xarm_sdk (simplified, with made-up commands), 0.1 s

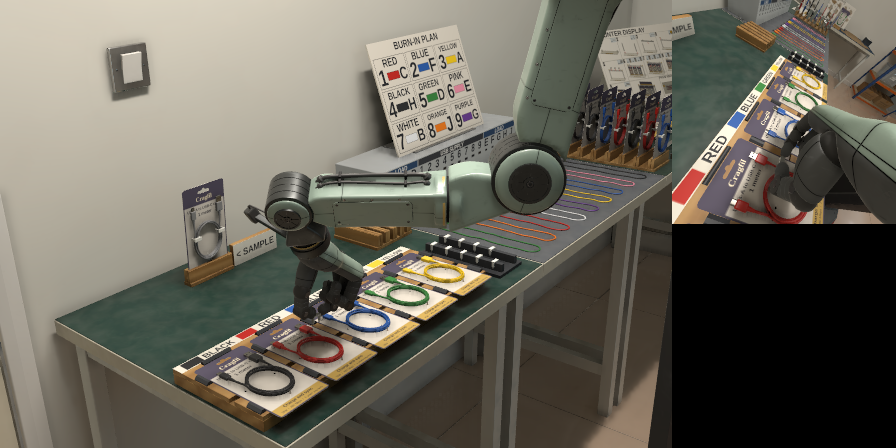R 480 73 46, 16 13 -98, -29 -94 -17, 5, tips 22 37 129, 25 67 132, 8 54 76, -13 51 68. Base. Camera -150 1061 679, 48 -80 -37, -87 -50 -4
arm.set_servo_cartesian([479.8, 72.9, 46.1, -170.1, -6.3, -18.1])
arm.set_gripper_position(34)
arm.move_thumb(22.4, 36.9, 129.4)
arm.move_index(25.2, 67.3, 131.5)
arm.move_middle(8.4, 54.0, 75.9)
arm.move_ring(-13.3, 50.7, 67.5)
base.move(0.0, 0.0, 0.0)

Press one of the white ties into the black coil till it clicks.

arm.set_servo_cartesian([484.7, 125.1, 45.9, -171.2, -6.2, -17.5])
arm.set_gripper_position(0)
arm.move_thumb(22.7, 44.6, 125.9)
arm.move_index(26.4, 58.8, 127.0)
arm.move_middle(8.4, 53.5, 76.2)
arm.move_ring(-13.3, 50.8, 67.4)
base.move(0.2, 0.0, 0.0)
